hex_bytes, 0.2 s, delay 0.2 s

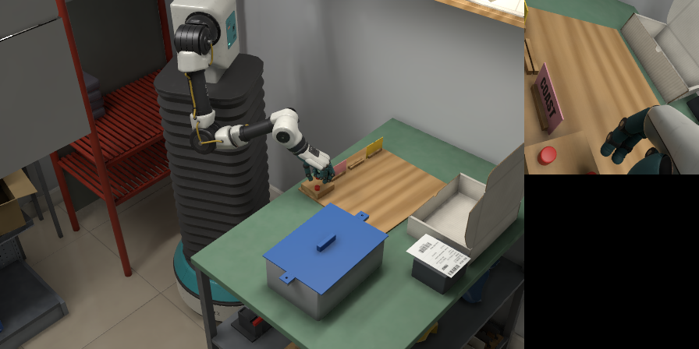R 120 1390 1700, -1 100 0, 99 1 -16, 31, tips 15 24 124, 24 70 126, 7 70 125, -10 40 66, -21 40 59. Base. Camera 2321, -3 63 78, 100 5 0

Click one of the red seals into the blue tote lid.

8037FF896800800800AB2800800800800800800800800800800800800800800800800800800
